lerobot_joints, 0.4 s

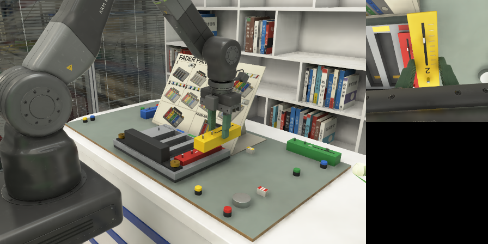R joints 1 43 94 5 42 -6, 529 -62 122, 3 5 -100, 2 -100 -5, 40. Torso joints 449. Base. Camera -122 -640 465, 63 70 -34, 74 -67 -1
{"j1.pos": 1.1, "j2.pos": 42.6, "j3.pos": 94.0, "j4.pos": 4.7, "j5.pos": 41.7, "j6.pos": -5.7, "grip.pos": 36, "t1.pos": 448.9, "forward.pos": 0.0, "left.pos": 0.0, "turn_left.pos": 0.0}

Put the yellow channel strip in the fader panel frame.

{"j1.pos": -10.8, "j2.pos": 41.5, "j3.pos": 100.4, "j4.pos": 7.5, "j5.pos": 34.5, "j6.pos": 5.0, "grip.pos": 0, "t1.pos": 448.9, "forward.pos": 0.0, "left.pos": 0.0, "turn_left.pos": 0.0}
